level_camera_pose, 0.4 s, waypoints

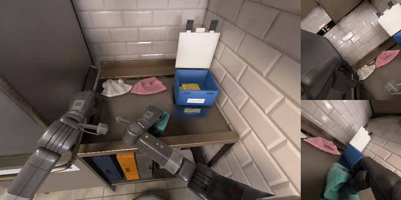R 20 562 434, 29 84 47, 44 -55 71, 4, tips 14 33 125, 22 52 126, 4 52 128, -12 48 122, -28 49 109. L -223 404 371, -1 79 62, 1 62 -79, 18, tips 15 -30 124, 21 -63 125, 4 -64 125, -12 -64 122, -28 -66 109. Base. Head -6 46. Camera 1476, 0 72 70, 100 0 0
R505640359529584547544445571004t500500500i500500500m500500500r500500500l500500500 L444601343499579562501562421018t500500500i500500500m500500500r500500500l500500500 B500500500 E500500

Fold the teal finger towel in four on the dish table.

R505644357530583547545444569000t506539481i497477489m502485492r499499499
